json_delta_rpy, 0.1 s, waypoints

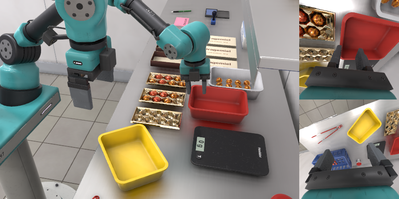R 612 -248 320, 0 0 -100, 0 100 0, 94. L 777 150 94, 15 1 -99, 98 11 15, 40. Camera 879 -713 677, -24 77 -59, 95 30 0

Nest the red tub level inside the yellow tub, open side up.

{"right": {"position": {"x": 0.0, "y": -0.1, "z": -0.1}}, "left": {"position": {"x": -10.5, "y": 2.0, "z": -4.7}, "rotation": {"roll": 0.1, "pitch": 0.1, "yaw": 0.8}}}
